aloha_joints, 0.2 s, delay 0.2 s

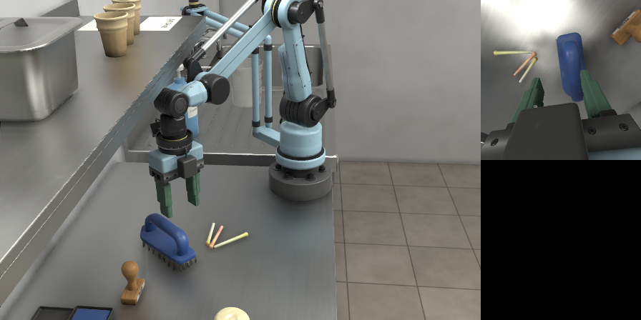R joints -10 16 116 0 90 -84, 389 66 128, 0 0 -100, 100 6 0, 55. Camera 865 904 699, -54 -72 -45, -79 61 -3
[-0.170, 0.279, 2.019, -0.003, 1.569, -1.462, 0.59]

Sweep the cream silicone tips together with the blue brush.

[-0.304, 0.127, 1.957, -0.001, 1.570, -1.328, 0.59]
